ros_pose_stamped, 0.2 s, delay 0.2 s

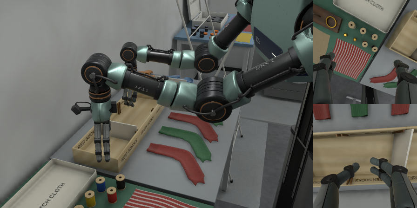R 552 -356 133, 0 0 -100, 40 92 0, 23, tips 0 -21 145, 12 19 146, -12 19 146. L 613 97 252, 0 0 -100, 0 -100 0, 126, tips 0 75 145, 12 -74 147, -12 -74 147. Base. Camera 487 840 800, -3 -87 -50, -100 4 -1
right_pose: {position: {x: 0.5518, y: -0.3557, z: 0.1332}, orientation: {x: 0.204, y: 0.979, z: 0.000, w: 0.001}}
right_gripper: {position: 0.0230}
right_thumb: {thumb_x: 0.0000, thumb_y: -0.0206, thumb_z: 0.1452}
right_index: {index_x: 0.0115, index_y: 0.0195, index_z: 0.1463}
right_middle: {middle_x: -0.0115, middle_y: 0.0195, middle_z: 0.1463}
left_pose: {position: {x: 0.6133, y: 0.0969, z: 0.2523}, orientation: {x: -1.000, y: 0.000, z: 0.001, w: 0.000}}
left_gripper: {position: 0.1261}
left_thumb: {thumb_x: 0.0000, thumb_y: 0.0752, thumb_z: 0.1454}
left_index: {index_x: 0.0115, index_y: -0.0741, index_z: 0.1465}
left_middle: {middle_x: -0.0115, middle_y: -0.0741, middle_z: 0.1465}
base: {forward: 0.0000, left: 0.0000, turn_left: 0.000}

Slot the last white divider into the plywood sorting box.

right_pose: {position: {x: 0.4986, y: -0.4424, z: 0.1370}, orientation: {x: 0.205, y: 0.979, z: 0.000, w: -0.001}}
right_gripper: {position: 0.0232}
right_thumb: {thumb_x: 0.0000, thumb_y: -0.0201, thumb_z: 0.1452}
right_index: {index_x: 0.0115, index_y: 0.0190, index_z: 0.1462}
right_middle: {middle_x: -0.0115, middle_y: 0.0196, middle_z: 0.1462}
left_pose: {position: {x: 0.6133, y: 0.0963, z: 0.2525}, orientation: {x: -1.000, y: 0.000, z: 0.001, w: 0.000}}
base: {forward: 0.0001, left: 0.0001, turn_left: 0.000}
